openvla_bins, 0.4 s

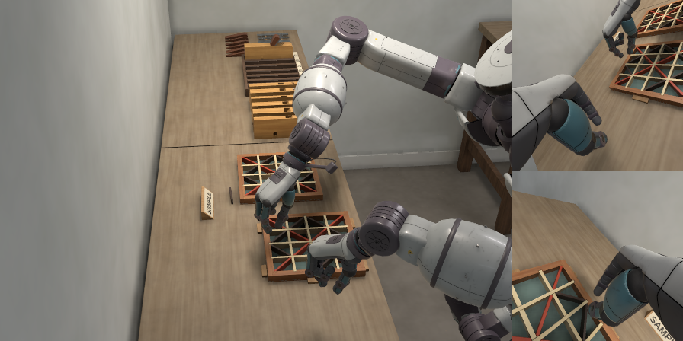R 46 146 1641, -4 85 52, -83 27 -49, 4, tips 22 41 153, 24 75 154, 9 55 86. L 165 253 1375, 2 83 55, 85 28 -45, 5, tips 22 -40 153, 24 -76 155, 9 -55 93. Base. Camera 1109, -2 -83 -55

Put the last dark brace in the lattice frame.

94 93 179 136 168 139 9 128 128 129 127 128 129 128 128 130 128 128 128 128 128 128 10 128 128 128 128 128 128 128 128 128 128 128 128
